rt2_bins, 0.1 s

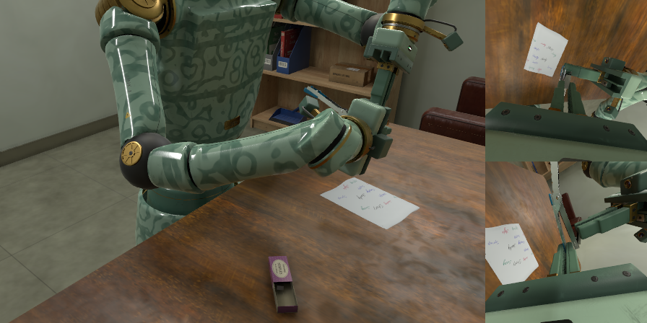R 574 -91 151, 1 97 -25, 15 25 96, 4. L 550 -74 189, -1 -40 -92, 4 -92 40, 9. Camera 818 -778 445, -56 70 -45, 78 63 1

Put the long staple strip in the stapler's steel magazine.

0 128 128 128 128 128 128 254 128 129 128 130 128 127 239
